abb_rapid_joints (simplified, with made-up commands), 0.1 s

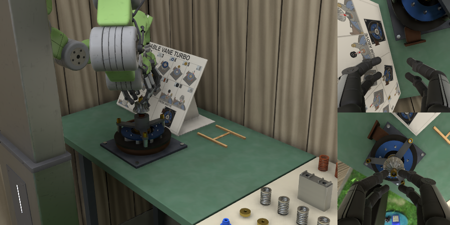R joints -50 -43 85 65 129 136 -129, 292 53 192, 0 0 -100, 62 -79 0, 19, tips 19 -18 147, 18 17 146, -18 17 147, -18 -18 147. L joints 4 -27 65 68 130 134 112, 436 222 145, 0 0 -100, -97 25 0, 53, tips 18 34 147, 18 -34 147, -18 -34 146, -18 34 147. Torso joints 845. Base. Camera -534 -1170 773, 56 72 -40, 78 -62 -3
T_ROB_R: MoveAbsJ [-50.0,-43.4,85.4,65.0,128.9,135.8,-129.0], v10, fine, tool0;
T_ROB_R: g_MoveTo 19.0;
T_ROB_R: Set_thumb [18.8,-17.5,146.9];
T_ROB_R: Set_index [18.4,17.5,146.5];
T_ROB_R: Set_middle [-18.4,17.5,146.7];
T_ROB_R: Set_ring [-18.4,-18.0,147.0];
T_ROB_L: MoveAbsJ [3.9,-27.4,64.5,68.5,130.4,133.9,112.1], v10, fine, tool0;
T_ROB_L: g_MoveTo 52.7;
T_ROB_L: Set_thumb [18.5,34.4,146.6];
T_ROB_L: Set_index [18.4,-34.3,146.5];
T_ROB_L: Set_middle [-18.4,-34.4,146.4];
T_ROB_L: Set_ring [-18.4,34.2,146.6];
Set_torso [845.3];
Set_base [0.0,0.0,0.0];

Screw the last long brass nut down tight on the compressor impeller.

T_ROB_R: MoveAbsJ [-50.0,-43.2,85.2,64.9,128.9,135.9,-128.4], v10, fine, tool0;
T_ROB_R: g_MoveTo 12.4;
T_ROB_R: Set_thumb [18.8,-12.5,146.9];
T_ROB_R: Set_index [18.4,13.9,146.5];
T_ROB_R: Set_middle [-18.4,13.5,146.7];
T_ROB_R: Set_ring [-18.4,-13.0,147.0];
T_ROB_L: g_MoveTo 52.9;
T_ROB_L: Set_thumb [18.4,34.5,146.5];
T_ROB_L: Set_index [18.4,-34.0,146.4];
T_ROB_L: Set_middle [-18.4,-34.0,146.7];
T_ROB_L: Set_ring [-18.4,33.7,146.7];
Set_base [0.2,-0.2,0.0];
